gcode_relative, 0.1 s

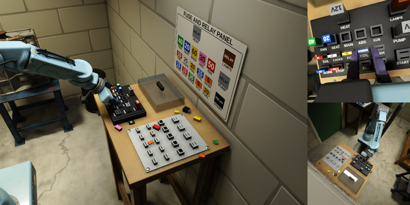R 579 221 901, 61 1 -80, 2 -100 0, 23. Base. Camera 425 -567 1509, 31 71 -63, 92 -40 0

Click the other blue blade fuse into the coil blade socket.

G91 G1 X-3.1 Y0.7 Z14.1
